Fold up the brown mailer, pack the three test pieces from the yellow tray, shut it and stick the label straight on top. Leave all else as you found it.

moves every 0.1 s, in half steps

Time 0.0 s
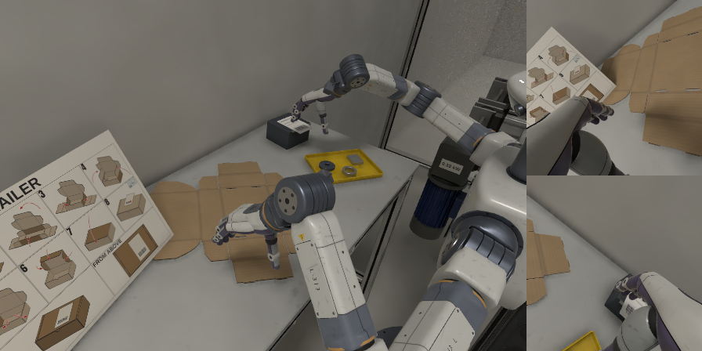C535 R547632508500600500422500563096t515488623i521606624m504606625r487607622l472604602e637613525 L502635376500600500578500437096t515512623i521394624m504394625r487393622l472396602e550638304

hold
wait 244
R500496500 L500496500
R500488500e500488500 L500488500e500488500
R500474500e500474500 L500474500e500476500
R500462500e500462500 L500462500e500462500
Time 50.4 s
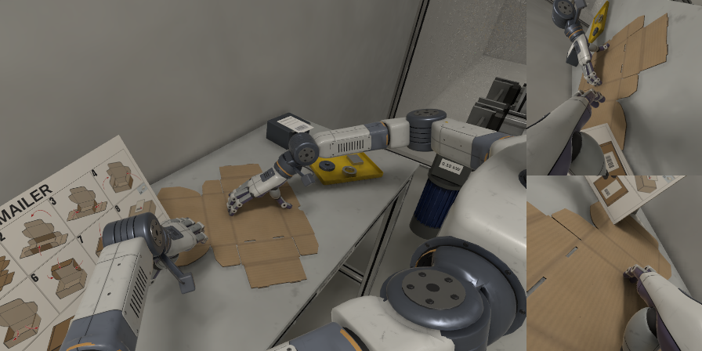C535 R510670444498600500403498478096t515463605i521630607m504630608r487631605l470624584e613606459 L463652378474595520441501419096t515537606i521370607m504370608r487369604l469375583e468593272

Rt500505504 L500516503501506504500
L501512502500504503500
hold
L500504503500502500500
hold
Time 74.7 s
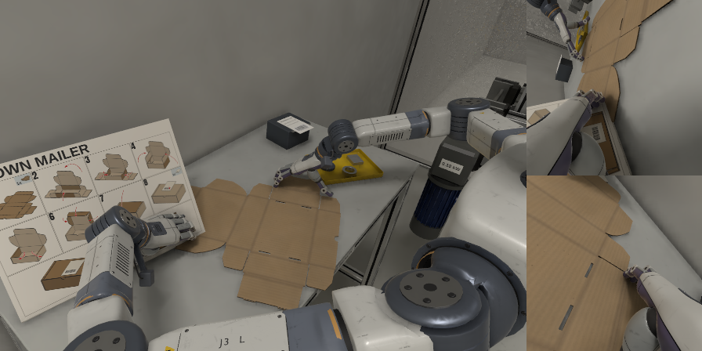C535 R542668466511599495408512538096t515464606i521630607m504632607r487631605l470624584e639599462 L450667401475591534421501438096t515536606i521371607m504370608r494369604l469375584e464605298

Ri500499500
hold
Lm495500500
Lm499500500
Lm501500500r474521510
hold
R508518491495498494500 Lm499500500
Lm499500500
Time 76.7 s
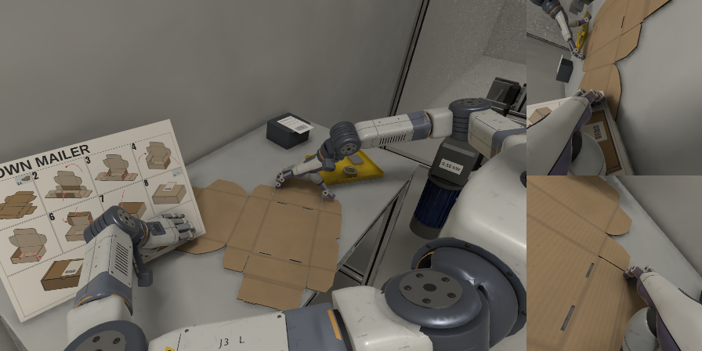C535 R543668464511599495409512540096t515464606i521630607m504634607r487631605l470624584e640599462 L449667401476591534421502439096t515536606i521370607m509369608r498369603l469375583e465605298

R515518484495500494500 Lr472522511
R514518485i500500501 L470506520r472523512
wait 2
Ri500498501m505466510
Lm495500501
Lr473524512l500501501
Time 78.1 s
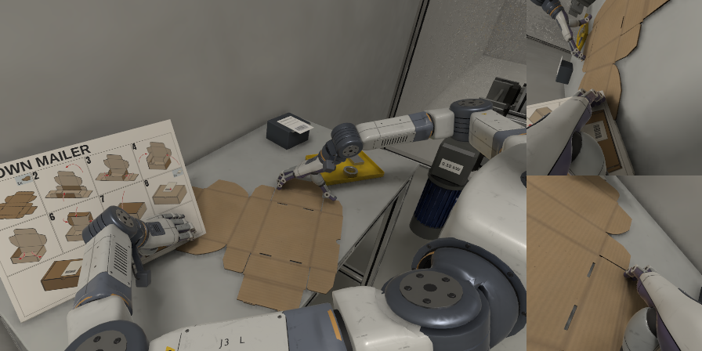C535 R544668462511599495410513543096t515464606i520630606m503636606r487631605l470624584e641599462 L449667401476591535420502440096t516537606i521370607m509369608r498369603l469375583e465605298

R517520480 L466508525l500502502
R517520480496500495500i501497502 L465508527
R516518478m506463511 L463508528
R516518478 L460506527r473526513
R514518482495498494500 Lt498500500l500502503
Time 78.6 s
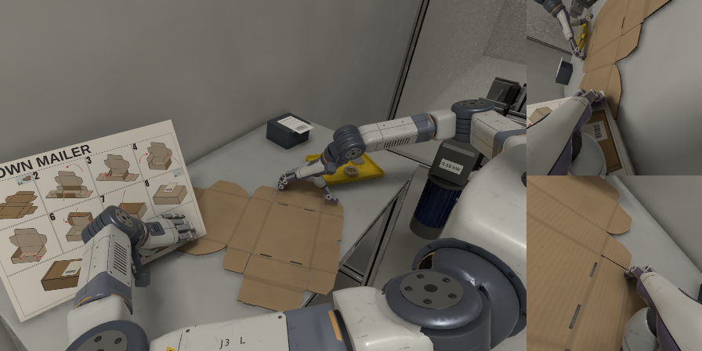C535 R545668460511599495411512544096t515464606i520630606m504639605r487631605l470624584e642599461 L449667401477591535420502440096t516537606i521370607m509369607r498369603l470375583e465605299

Rm506462512 Ll500503504
Ri501497503 Ll500504505
Rm505462512 L462508529r473527513l500506507
Ri501496503 Lt497499500
Ll500506507
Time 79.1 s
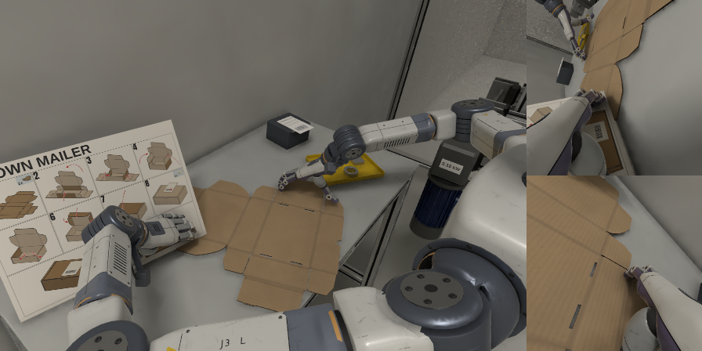C535 R545668460511599495412513545096t515464606i521630607m504640605r487631605l470624584e642599462 L450666401477591535420503440096t515537606i521370607m509369608r498369603l471377585e465605299

hold
Ll499506506
Lt498499501
Lr473527513
Ll498505505
Ri502495503
Lt498499501
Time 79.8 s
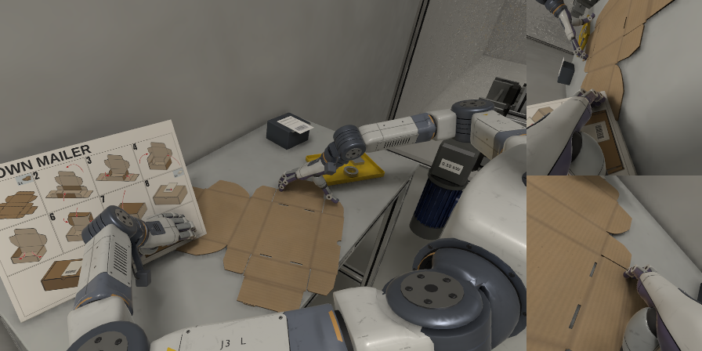C535 R545668460511599495412513545096t515464606i521630607m504639605r487631605l470624584e642599461 L450666401477591535420503440096t515537606i521370607m509370608r498369603l471377586e465605298

Ll497505506
R508520494495494494500 L461512525l497506506
R500520507495492494500e498496501 L464512522
R493520518496488495500i501496503m504462512e491496502 L467512520r473527514
R490522523495488494500e487496502 L469514519t499499501
R488522527495488494500i499500501 L471516515l496505505
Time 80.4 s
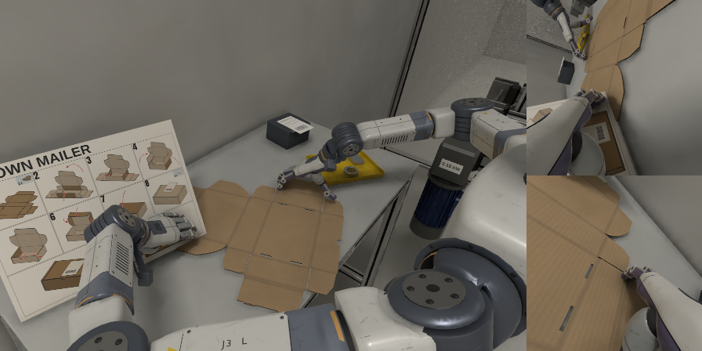C535 R543667463511599496409512540096t515464606i523626609m507630609r487631605l470624584e640598462 L450666401476590536420503439096t514536607i521371607m509370608r498371605l471379588e465605298

R487524530494488492500i499501500 L474516512t501500500r473525512
R486524531496488491500i499502499m500475506 L476516508m497500500
R484524532496490491500i499504497m500479505 L479516506m497500500l497504505
R483524530496490491500i499506496m500482505 L480516503m497500500r477524510l499504504
R480524530496490491500i499508495m499485505 L481516502r480523509l499503502
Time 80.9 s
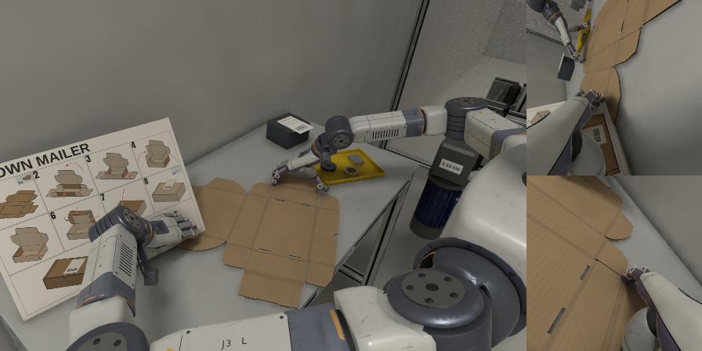C535 R539667471510599496405511531096t515464606i521623611m508621611r487631605l470624584e636598462 L451666401474591534423502436096t514536607i521370607m505370608r487371606l467383592e464604297

R481524524496492491500i499510494m499487505 L481514502l502495495
R486524521496494491500i500511493m499489505 Lr487522508l502491491
R491524514i500512492m498490505 Lr490519507l502492492
R498524507497498490500i500512491m498492504 Lr492517506l502497496
Ri500508494m497494504 Lr493515506l502498498
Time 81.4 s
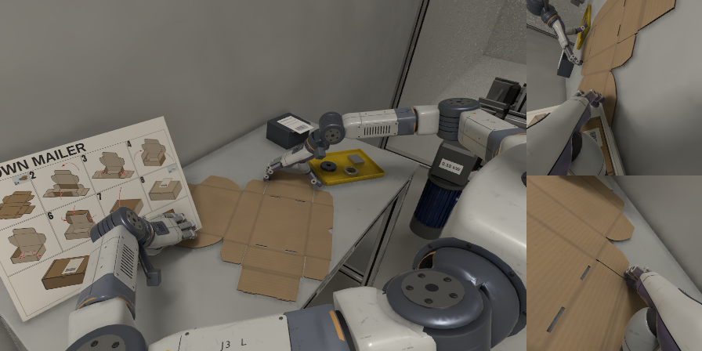C535 R535667475510599497404510526096t515464606i521634604m506620611r487631605l470624584e632599462 L451666401473591532425501434096t514536607i521370607m504370608r478375608l467376585e464604296

Ri500498502m497497504 Lr494514506
R504524502i500495504m497499503 Lr495512506
R504522502m497501503 Lr496511505
R502514503m497502502 Lr496510505
R502504506m497503501 Lr497509505
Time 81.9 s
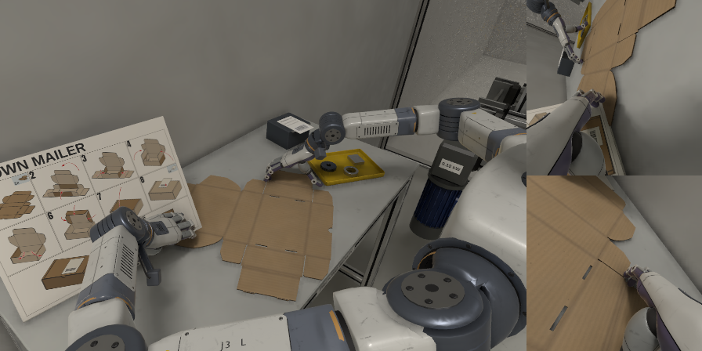C535 R535667475510599497404511525096t515464606i521630606m504624612r487631605l470624584e633599462 L450666401473591532426501433096t514536607i521370607m504370608r479374607l468375584e464604296

R498500511497500490500m498503500 Lr498508504
R496500515498498491500m499501500 Lr499508504
R494500519502496493500m499501500 Lr500507504
R492500523504494495500m499500500e483492500 Lr500506503
R491500524505494496500m499499499e483492500 Lr501504502
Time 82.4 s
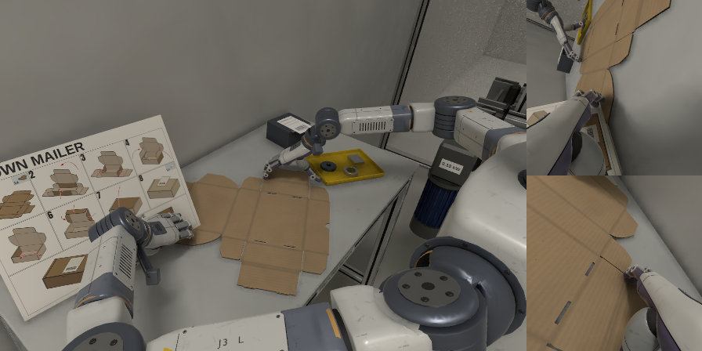C535 R534666479515599498404515523096t515464606i521630607m503630610r487631605l470624584e630598462 L449667401472591531427501432096t514536607i521370607m504370608r480375608l468375584e464604296

R491500524505494496500m500499499e483494500 Lr501502501
R495502516m501500499 Lr502500500
Rm501501499 Lr502499500
Lr502498499
Rm500501499 Lr502497499
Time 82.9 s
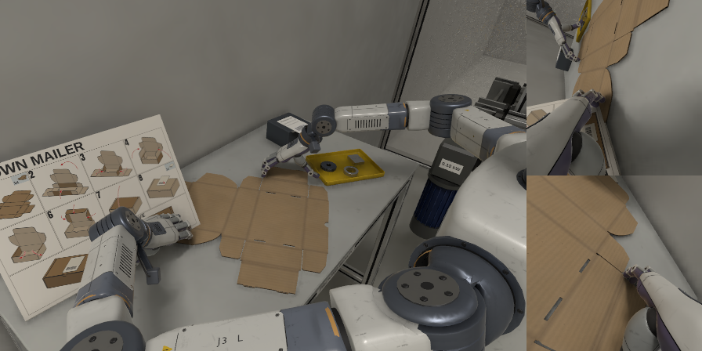C535 R533666482517599501403516520096t515464606i521630607m504629609r487631605l470624584e628597463 L448668401472591529428500431096t514536607i521370607m504370608r484374608l469375583e464604297

Lr503497498
Lr503496497
hold
hold
hold
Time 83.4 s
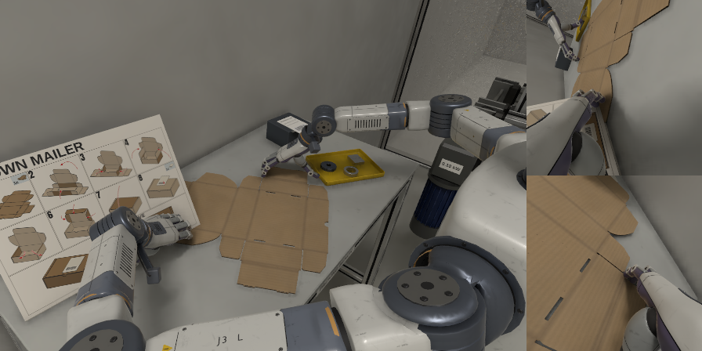C535 R533666482517599501403516520096t515464606i521630607m504630608r487631605l470624584e628597463 L448668401472591529428500431096t514536607i521370607m504370608r487370605l469375583e464604297

R500500500
hold
hold
hold
hold
hold
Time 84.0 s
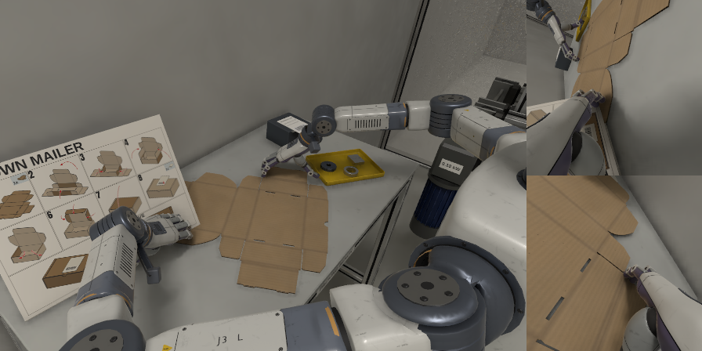C535 R533666482517599501403516520096t515464606i521630607m504630608r487631605l470624584e628597463 L448668401472591529428500431096t514536607i521370607m504370608r487370604l469375583e464604297

R493500508501498502500
R486502515502496503500
R484502519
R484502519501496502500
R489502516501496502500
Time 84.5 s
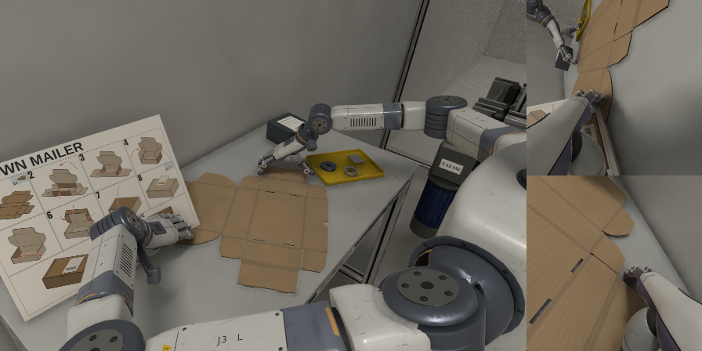C535 R530667486515599503403514518096t515464606i521630607m504630608r487631605l470624584e625598462 L448668401472591529428499431096t514536607i521370607m504370608r487370604l469375583e464604297

R497504510
R504506505
R507508500
hold
hold
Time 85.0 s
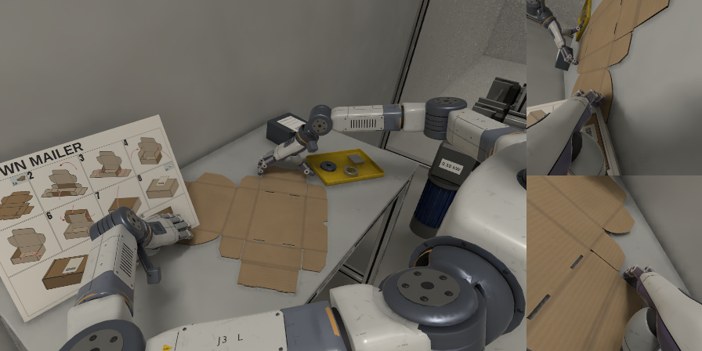C535 R531668487514599503402513517096t515464606i521630607m503631607r487631605l470624584e625599462 L448668401472591529428500431096t514536607i521370607m504370608r487370604l469375583e464604297

Rm501499501
hold
hold
R505502496 L498500501
R508504491500502500500 L497500502
R510504490500504500500 L495500504
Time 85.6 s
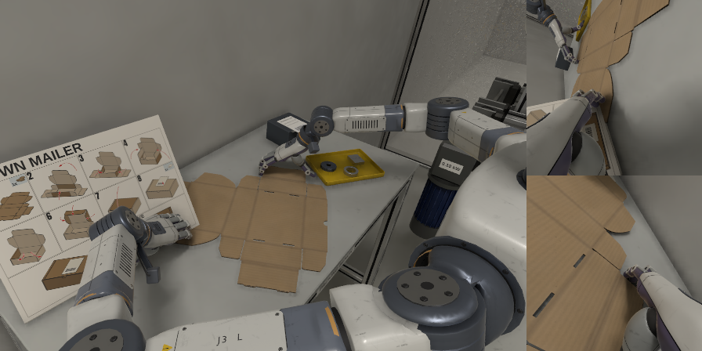C535 R532668486514599503403513518096t515464606i521630606m504631607r487631605l470624584e626599462 L448668401472591529428500431096t514536607i521370607m504370608r487370604l469375583e464604297

R512504489499504498500m501498502
R512504489499504498500 L495500504
R512504489500504497500 L495500504
R512504489500504497500i501498501 L495500504
R512504489499504498500m501496502 L495500504
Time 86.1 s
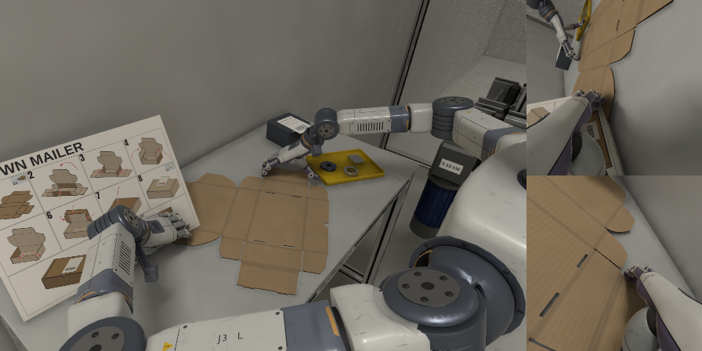C535 R534668483514599503403512522096t515464606i521631606m504633607r487631605l470624584e630599462 L447668402472591529428500431096t514536607i521370607m504370608r489369604l469375583e464604298

R512504489499504498500i501498502 L495502504
R512506489m501495502 L494502505
R512506489498504497500i500498502 L494502505r496501502
R512508489498504497500i500497502m500495503 L494502505r496502502
R512508489499504496500m500495503 L493502508r495502502
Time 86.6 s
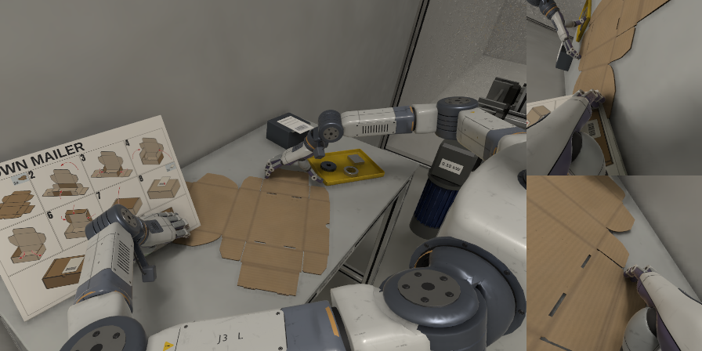C535 R536668480513599502404512526096t515464606i521631606m503633607r487631605l470624584e632599462 L446667402472591530427500432096t514536607i521370607m505370608r491367603l469375583e464604299

R513508488i501497502m501493504e510494500 L493502508r495503502
R515508486498504497500e508490501 L492502509r494503503
R514508485m502491504e510496500 L490502507r491504504
R512508486498504497500i501496503m502490505e507502500 L489502508r489505504
R512508486m503489505e507500500 L487502510r488506505
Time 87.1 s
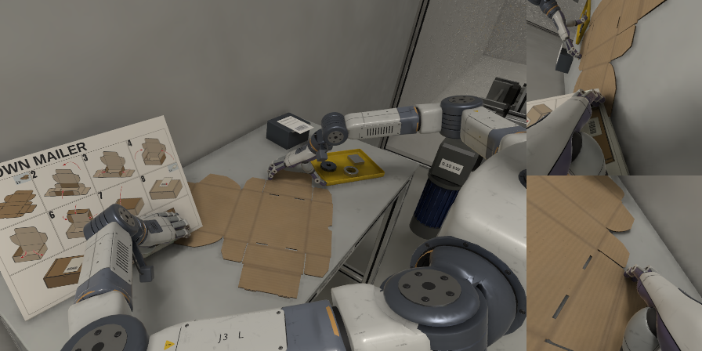C535 R539668478513599502405512529096t515464606i520631606m502635606r487631605l470624584e635598462 L446667402473591531425500434096t514536606i521370607m506369607r494366602l469375583e464605299

R512510486499502496500i502496503m503488505 L484502512r487507505
R512510486499502496500m504487505 Lm497501501r486508506
R510510490i502495503m504485506 L484502512m496501501r485509506
Rm504483507 Lr484509507
Lm496502501r485511508
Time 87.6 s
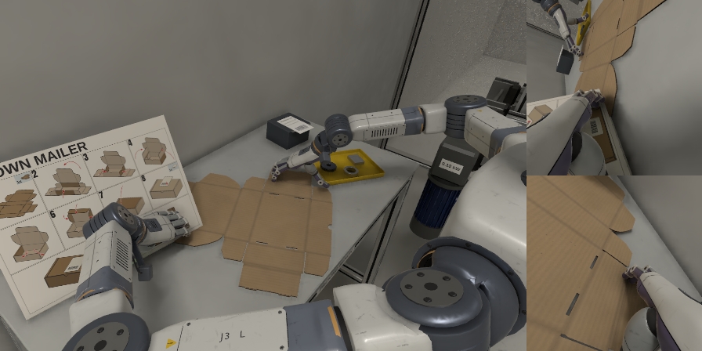C535 R540668475513599502406511531096t515464606i522627608m505628608r487631605l470624584e637597462 L446667403473591532425501434096t514536606i521370607m504369608r491366601l469375583e464605300

Lm498501501r487511508
Ri500499501 Lr487512508
Ri500500501m501493504 Lr486513508
R503508500i500501500
R503498500m501494505 Lr485514509
R496490505496498495500i500500499 Lr485515509
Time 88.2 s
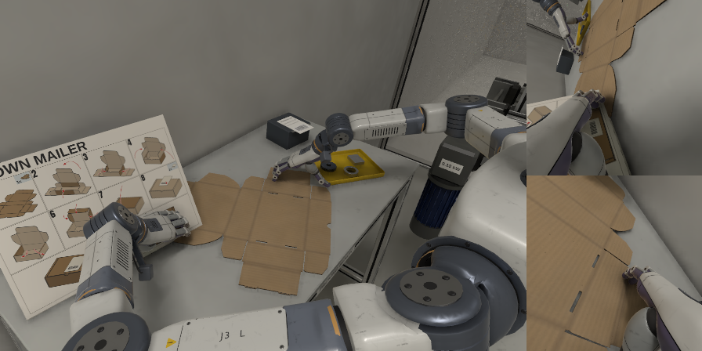C535 R541667476513599502406512531096t515464606i522628608m503626610r487631605l470624584e637597462 L446667403473591532425501434096t514536606i521370607m503370609r487367603l469375583e464605300

R486490511495494496500i500501499m502495504 Lm501500500
R476494521493492498500m501499501
R472498529494488499500m500502499 Lr497506503
R468502534494488499500m500504498 Lr499504502
R467506535493486500500m499506497 L498502501r500501501
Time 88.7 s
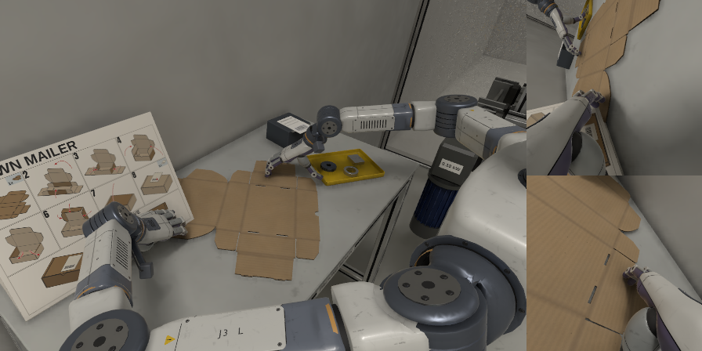C535 R535666482514599498404514522096t515464606i522629607m505625611r487631605l470624584e631597463 L445667404472591530427500431096t515536607i521370607m504370609r478377609l467375584e464605301

R475510526m499506497 Lr501499500
R492516513497496500500m498505497 Lr501498499
R502520503 Lr502497499
R507524500m498502499 Lr504496497
R507522500 Lr506495497
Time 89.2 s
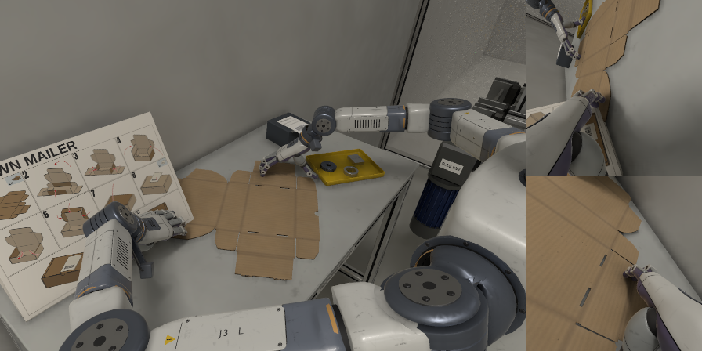C535 R533668484512599497403512519096t515464606i522630607m503635605r487631605l470624584e628600462 L444667404472591529428500431096t515536607i521370607m504370609r483373607l469375583e464604301

R507518500499500496500i499500500m500497503 Lr505496497
Rm500495504
Rm500493505
Ri499498501m501492505
Rm501491506 Lr501500500
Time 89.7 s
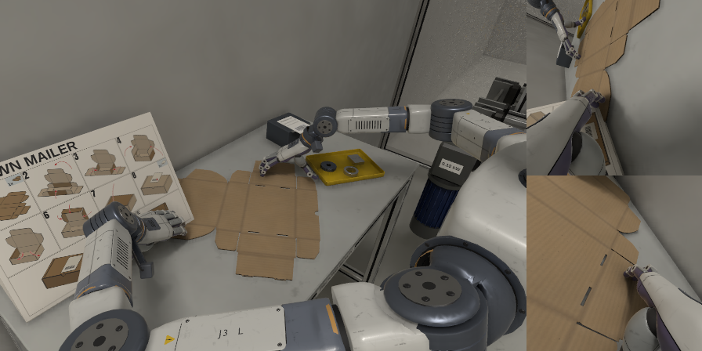C535 R533668484511599498402511519096t515464606i521631606m503635605r487631605l470624584e629600462 L444667404472591529428500431096t515536607i521370607m504370609r487369605l469375583e464604301

R506514498m501490506
R511516494497502492500m501490507
R513516490497504492500i500498502m500490507 L497502502
R516516488498504491500m500490507
R516518488498504491500i500499501m500489507 L498502504
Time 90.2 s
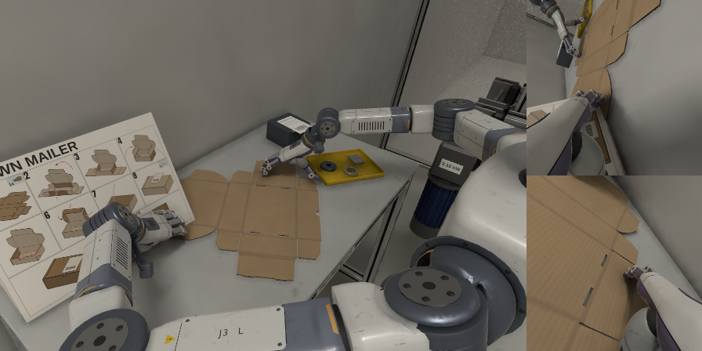C535 R534668482510599498403510521096t515464606i521629607m503633607r487631605l470624584e631600462 L444667404472591529428500431096t515536607i521370607m504370609r488369605l469375583e464604301

R516518488498504491500m501489507 L498502504
R516518488497504490500i501500500m501488506e501490502
R518518487497504490500m501488507e501492502
R518518487496504491500m501488507 L497500502
R518520487496504491500m501488507 L495500504
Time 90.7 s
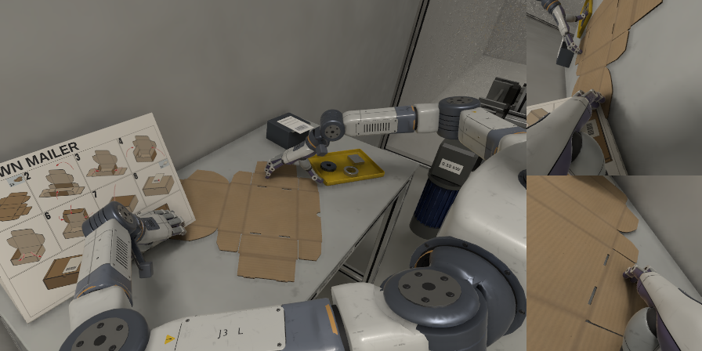C535 R536668480510600497403510524096t515464606i521629607m504631608r487631605l470624584e634598462 L444667404472591529428500431096t515536607i521370607m504370609r488369605l469375583e464605301

R518520487496504491500
R518520487497504490500
R518520484497504490500 L498502504
R520520483497504490500 Lr499500500
R518520484496504491500m502487507 L498502504
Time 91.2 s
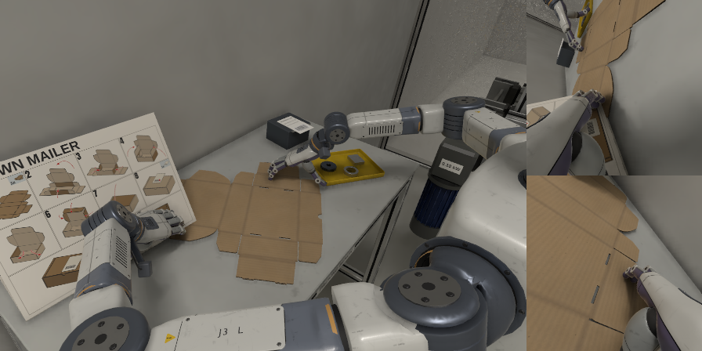C535 R539668477509600498404510528096t515464606i521629607m503632607r487631605l470624584e636598462 L444667404472591529428500431096t515536607i521370607m504370609r489369604l469375583e464605302

R518520484496504491500m502486507
R518520484494504489500
R518520484496504488500m502485507 L496502505
R518520484497504490500m503484507 Lr497501501
R520522483
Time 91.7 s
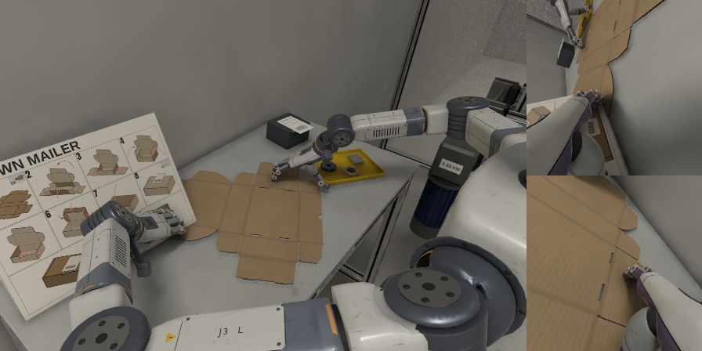C535 R541668474509600497406510531096t515464606i521629607m503632607r487631605l470624584e639598462 L443667405472591530427500431096t515536607i521370607m504370609r490369604l469375583e464605302

R518522487496502491500m503484507 Lr496501501
R514520489494502489500 L495502504r495501501
L495502504
Rm503484507 Lr495501501
hold
Rm502484507 Lr494502502
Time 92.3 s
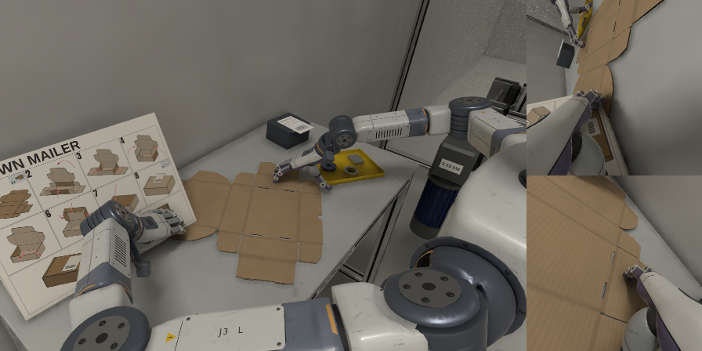C535 R542668473509600497406510532096t515464606i521629607m504631607r487631605l470624584e640598462 L443667405472591530427500432096t515536607i521370607m504370609r489368604l469375583e464605302

hold
R508510497 L500502503
R508496497m502484508 L500502500r494502502
R494492509496496491500
R478496527497492492500m500491505
R461500542498488494500m499497502e450498503 Lr496502501
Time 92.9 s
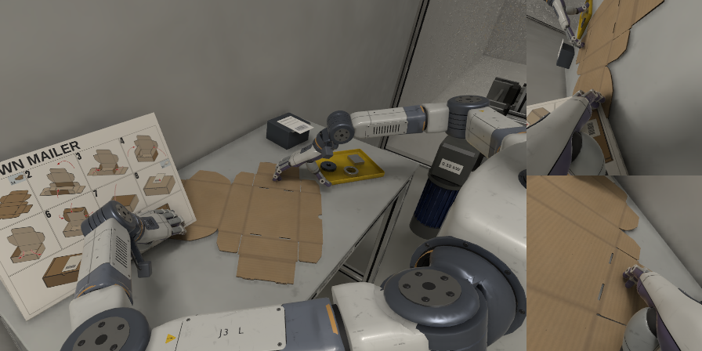C535 R540666475512599496405513530096t515464606i521629607m507616614r487631605l470624584e638597462 L444667404472591530427500431096t515536607i521370607m504370609r485369605l469375583e464605302

R455504549499486496500m499504500e437500503
R451506552498484497500m498507499e434504499
R451508552499484498500m498509497 Lr503500499
R450508550500486497500m498511496 Lr502499499
R450508550500486497500m498510495 Lr504499499
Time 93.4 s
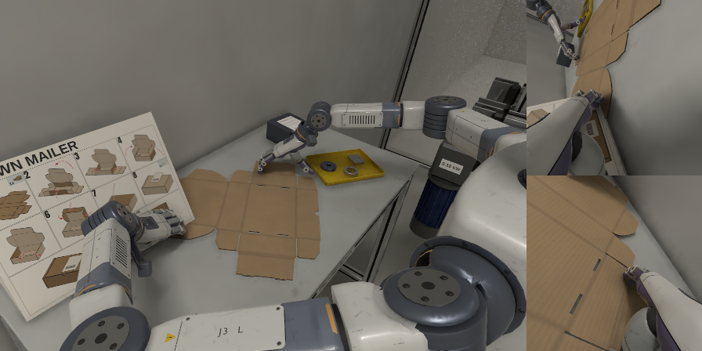C535 R529666487514599497402514517096t515464606i521629607m505625611r487631605l470624584e622599462 L443667405472591529428500431096t515536607i521370607m504370609r485370605l469375583e464605302

R465506537500490497500m499507496
Rm499504497
Rm500502499
Ri500501499m500499500
R500498500500500500500
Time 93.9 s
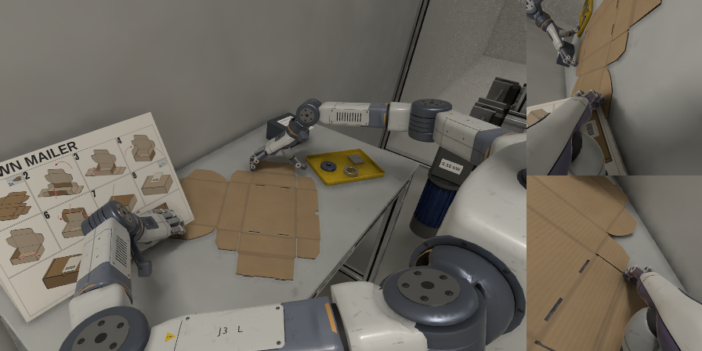C535 R525667492515599498402515512096t515464606i521629607m503632607r487631605l470624584e615600461 L443667405472591529428499431096t515536607i521370607m504370609r488370604l469375583e464605302

R498500501
hold
hold
hold
L502500499
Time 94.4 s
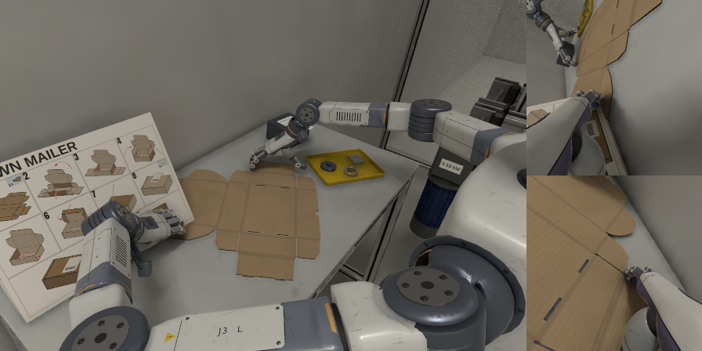C535 R524667492515599497402515512096t515464606i522630606m503631608r487631605l470624584e615600460 L443668405472591529428500431096t515536607i521370607m504370609r488370604l469375583e464605302

L503500498
hold
hold
hold
hold
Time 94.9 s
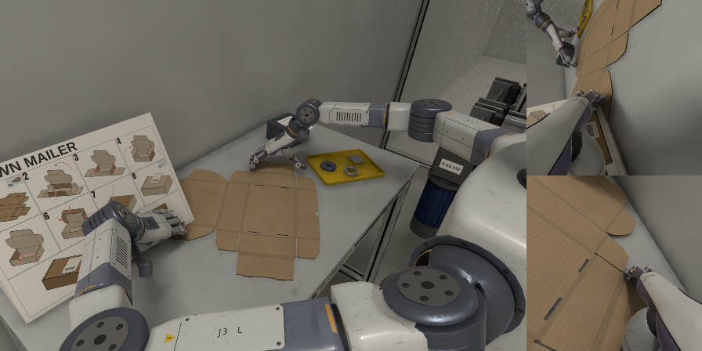C535 R524667492515599497402515512096t515464606i522630606m503631608r487631605l470624584e615600460 L444667404472591529428500431096t515536607i521370607m504370609r488370604l469375583e464605301

hold
hold
hold
hold
hold
Rm501500501
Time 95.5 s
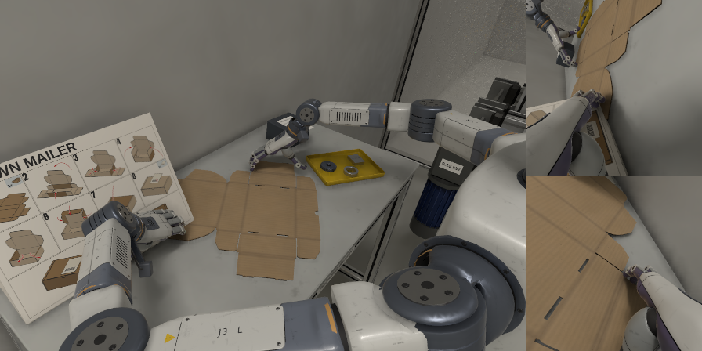C535 R524667492515599497402515512096t515464606i522630606m503631608r487631605l470624584e615600460 L444667404472591529428500431096t515536607i521370607m504370609r488370604l469375583e464605301

hold
R495500504500498500500
R489500508501496502500
R481502512501496502500
R481502514501496502500
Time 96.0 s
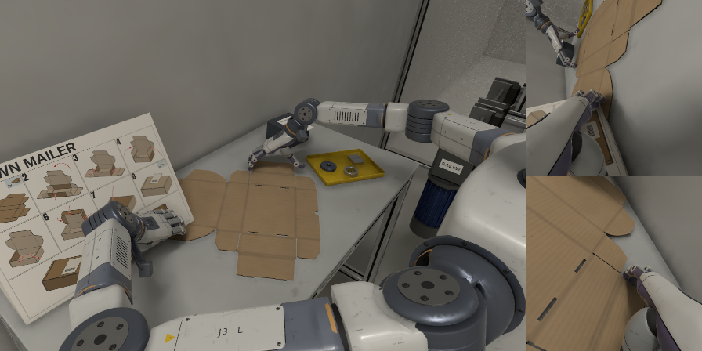C535 R523667493514599498402514511096t515464606i522630606m504631608r487631605l470624584e612601460 L444667404472591529428499431096t515536607i521370607m504370609r488370604l469375583e464605301

R484502509
R493504508500498500500
R498508504
R502510503
R503510500
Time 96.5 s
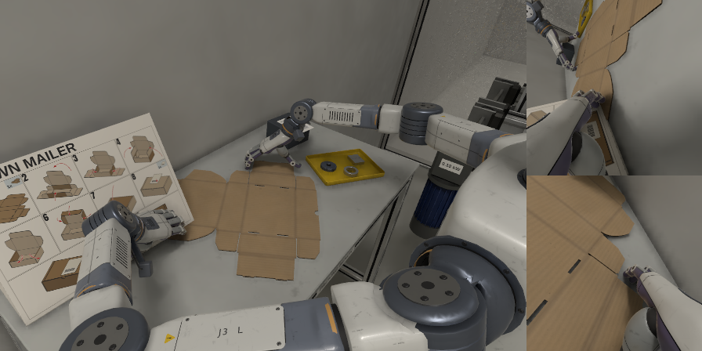C535 R520668495514599499401514509096t515464606i522630606m505631608r487631605l470624584e609602459 L444667404472591529428500431096t515536607i521370607m504370609r488370604l469375583e464605301

R503510500500500500500m499500500
Rm499499500
hold
hold
Rm499498502 L498500501
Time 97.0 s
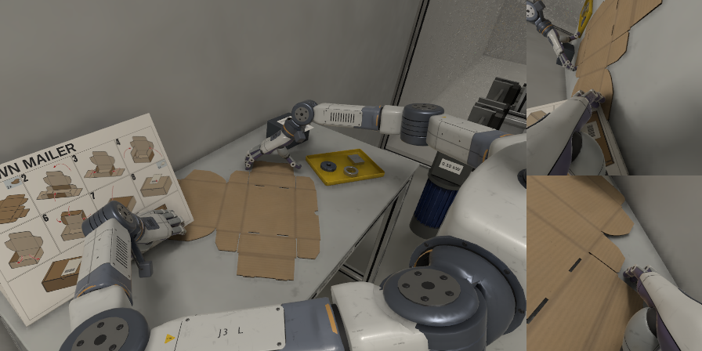C535 R521668495512599499401512509096t515464606i522630606m505631607r487631605l470624584e610603459 L444667404472591529428500431096t515536607i521370607m504370609r488370604l469375583e464605301

R502504499
R505504496
R506506495500502497500m499498502
R508506494
R511506494499504496500
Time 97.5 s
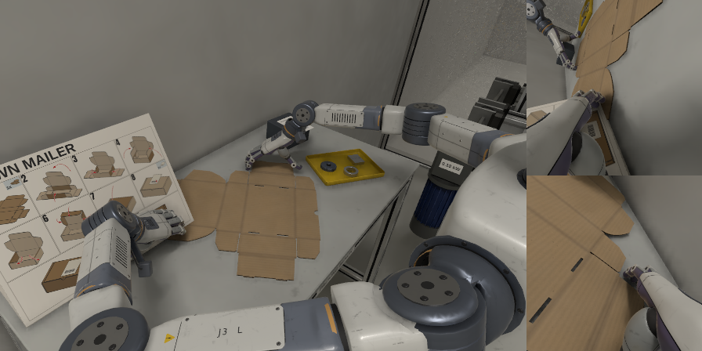C535 R521668494512599499401512510096t515464606i522630606m503633607r487631605l470624584e611602459 L444667404472591529428500431096t515536607i521370607m504370609r488370604l469375583e464605301

R511506494m501496503
R511506494m501495503
R510506493499502498500m501494504
R510506493 L498500504
R510506493499504496500m501494504 L496500505
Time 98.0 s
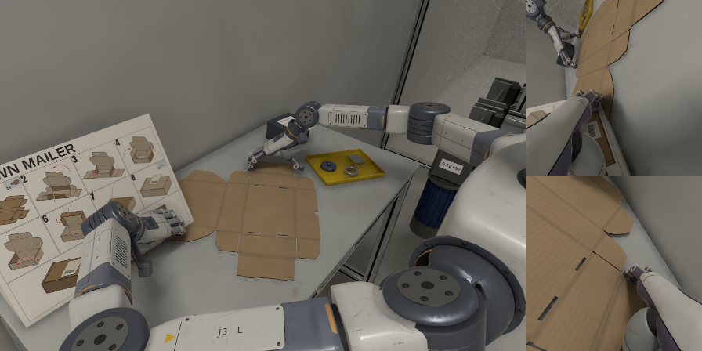C535 R523668493512599499401512512096t515464606i521631606m503632608r487631605l470624584e614602460 L444667404472591529428500431096t515536607i521370607m504370609r488370604l469375583e464605302

R510508493i500499501m501494503 L494500505
R510508493499502496500e507492502 L494500505
R511508494m502493503 L492502506
R511508494499502496500i499499501 L492502506e499494508
R511508492498504497500 L492502506r498500501
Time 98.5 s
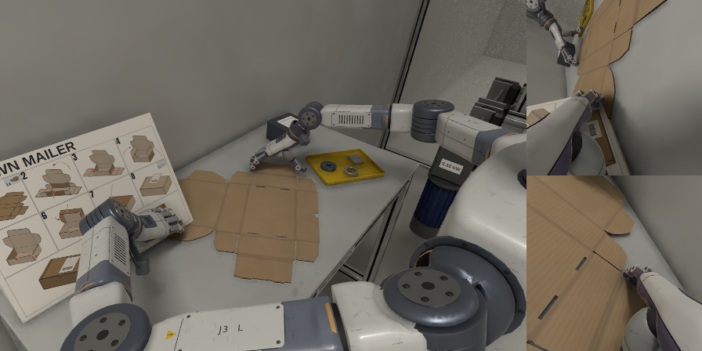C535 R525668491512599499402512514096t515464606i521630607m504631608r487631605l470624584e617601461 L442667405472591529428500431096t515536607i521370607m504370609r489368603l469375583e464605303

R511508492 L492500506
R511510492499502496500i500498501 L493502508r496502502
R510510493499502496500 L492502509
R510510493i501498501 L490502510r495503503
R511510494498502497500m501493504 L487502510r494503503
